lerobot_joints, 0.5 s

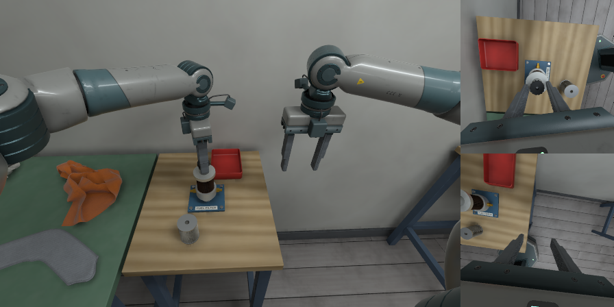R joints 97 69 -85 124 -82 98 -105, 473 -375 216, 0 1 -100, -34 -94 -1, 72. L joints 100 -6 -102 68 104 -82 -26, 629 -147 170, 0 0 -100, -99 13 0, 48. Torso joints 687. Base. Head -22 39. Camera 135 -35 622, 71 -29 -64, -38 -93 0
{"right_j1.pos": 96.7, "right_j2.pos": 69.2, "right_j3.pos": -85.1, "right_j4.pos": 123.8, "right_j5.pos": -82.0, "right_j6.pos": 97.5, "right_j7.pos": -105.1, "right_grip.pos": 56, "left_j1.pos": 100.0, "left_j2.pos": -5.9, "left_j3.pos": -101.7, "left_j4.pos": 67.5, "left_j5.pos": 104.1, "left_j6.pos": -81.9, "left_j7.pos": -26.1, "left_grip.pos": 37, "t1.pos": 686.9, "forward.pos": 0.0, "left.pos": 0.0, "turn_left.pos": 0.0, "pan.pos": -22.1, "tilt.pos": 39.4}

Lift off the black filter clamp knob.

{"right_j1.pos": 96.7, "right_j2.pos": 69.2, "right_j3.pos": -85.1, "right_j4.pos": 123.8, "right_j5.pos": -82.0, "right_j6.pos": 97.6, "right_j7.pos": -105.1, "right_grip.pos": 56, "left_j1.pos": 97.6, "left_j2.pos": -5.5, "left_j3.pos": -97.6, "left_j4.pos": 67.5, "left_j5.pos": 100.0, "left_j6.pos": -84.9, "left_j7.pos": -98.9, "left_grip.pos": 37, "t1.pos": 686.7, "forward.pos": 0.0, "left.pos": 0.0, "turn_left.pos": 0.0, "pan.pos": -22.1, "tilt.pos": 39.4}
